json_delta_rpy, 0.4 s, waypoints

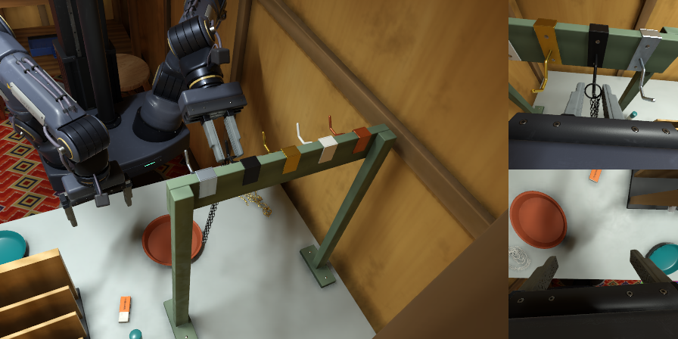R 463 -160 202, 0 0 -100, 0 -100 0, 110. L 626 47 452, 87 -10 -48, -11 -99 0, 26. Camera 1031 -244 973, -50 44 -74, 53 84 14

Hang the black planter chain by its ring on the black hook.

{"right": {"position": {"x": 0.1, "y": -0.1, "z": -0.1}, "rotation": {"roll": 0.0, "pitch": -0.1, "yaw": 0.0}}, "left": {"position": {"x": 1.6, "y": -1.1, "z": -1.9}, "rotation": {"roll": -0.5, "pitch": -2.7, "yaw": -0.2}, "grip": 0.18}}
